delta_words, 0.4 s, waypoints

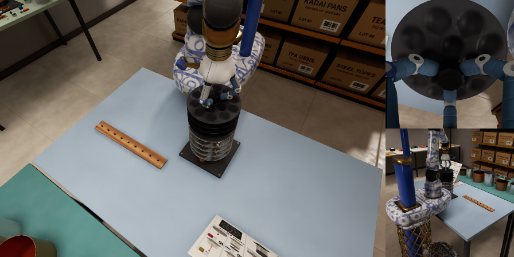R 51 431 411, 0 100 1, 59 -1 81, 28, tips 0 -23 132, 20 11 132, -18 11 132. Base. Camera 1515, -2 82 58, 100 3 0

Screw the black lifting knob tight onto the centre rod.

R up 1 cw 49 tipleft 1 close 15t500507497i489495494m509495495 B500499500
